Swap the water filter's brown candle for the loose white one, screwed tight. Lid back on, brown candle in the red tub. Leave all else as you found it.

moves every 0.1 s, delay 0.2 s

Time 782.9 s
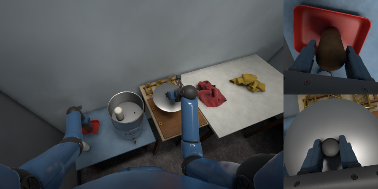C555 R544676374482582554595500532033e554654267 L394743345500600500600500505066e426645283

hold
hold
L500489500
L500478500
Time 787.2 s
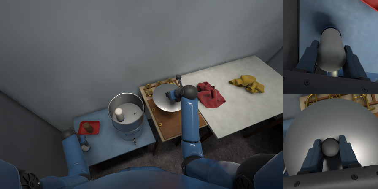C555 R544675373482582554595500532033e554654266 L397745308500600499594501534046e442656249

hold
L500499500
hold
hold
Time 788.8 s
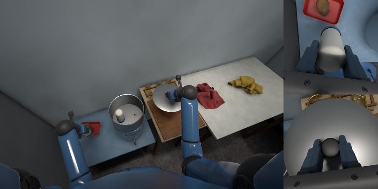C555 R544676373482582554595500532033e554654266 L412697322494596528599502516046e450655235

L518450516508507504500
L518451516507506504500
L520452516507506504500
L523454517507507504500
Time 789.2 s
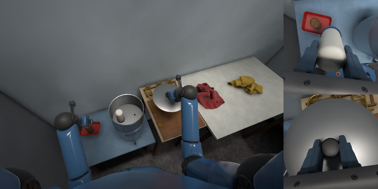C555 R544676373482582554595500532033e554654266 L420675329491591540600507507046e448655237

L531460517505510503500
L539469517502512503500
L546480517500513502500
L550490516499513501500
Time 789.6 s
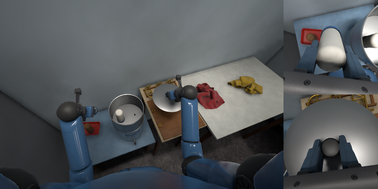C555 R544676373482582554595500532033e554654266 L434658336492588547599512493046e446656247

L553497515497514500500
L553500514496515500500
L553501514497515499500
L553502514497515499500
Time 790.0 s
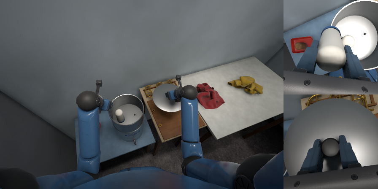C555 R544676373482582554595500532033e554654266 L456655343501590544595513472046e448655258

L552501514498514499500
L549501513498514499500
L539501510499511499500
L528500507499508499500
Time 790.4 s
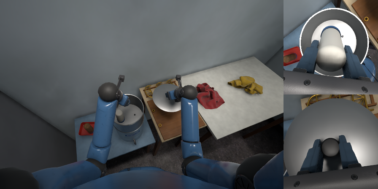C555 R544676373482582554595500532033e554654266 L479656350511591539587511452046e453652267

L514500504
L504500501
hold
hold
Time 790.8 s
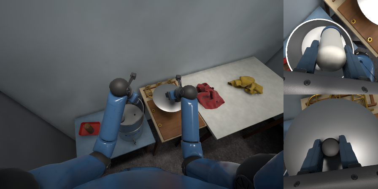C555 R544676373482582554595500532033e554654266 L487656352514592538583510446046e456651271

hold
hold
L500508500497500501500
L500519501493500503500
L500532502488500505500
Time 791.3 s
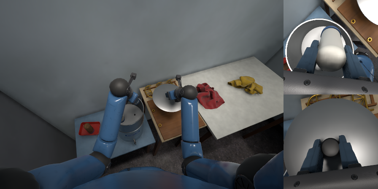C555 R544676373482582554595500532033e554654266 L487658352513592536583509445046e456651271

R500499500 L500542503484499506500
L501548503481498506500
L501548502482498507500
L500541502488499505500
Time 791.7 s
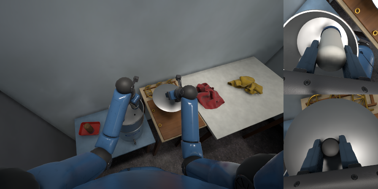C555 R544676373482582554595500532033e554654266 L487673353506598517583504445046e458649277

L500531500494500502500
L500520499
L500511499500500500500
L500507499
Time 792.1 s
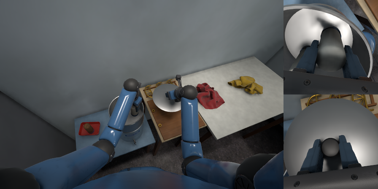C555 R544676373482582554595500532033e554654266 L487690354500600500584500446046e459647280

L500506500
L500503500
hold
hold
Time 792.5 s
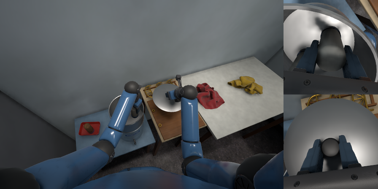C555 R544676374482582554595500532033e554654267 L487693354500600500584500446046e459647280

L500502500500512500500
L500502500500525500500
L499502500500539500500
L499502500500550500500
